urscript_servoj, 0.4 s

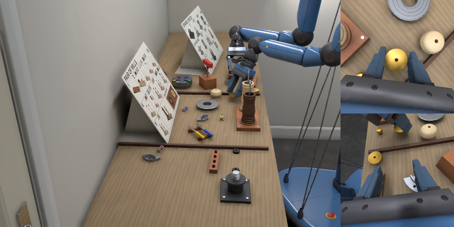R joints 40 -2 96 54 -109 82, 405 -264 897, 27 77 -57, 94 -34 0, 60. L joints -50 17 78 -27 -81 -116, 488 -109 862, 49 11 -86, 24 -97 0, 45. Torso joints 739. Base. Camera 1161 1468 1614, -21 -87 -45, -97 25 -4
servoj([0.6963, -0.0356, 1.6788, 0.9469, -1.9012, 1.4263]) # right
rq_move(92) # right
servoj([-0.8660, 0.2915, 1.3598, -0.4726, -1.4083, -2.0170]) # left
rq_move(134) # left
set_torso([0.739])
set_base([0.000, 0.000, 0.0000])

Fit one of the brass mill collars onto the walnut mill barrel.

servoj([-0.7327, 0.2741, 1.6435, -0.4111, -1.5813, -2.2935]) # left
rq_move(160) # left
set_base([0.000, 0.000, 0.0003])
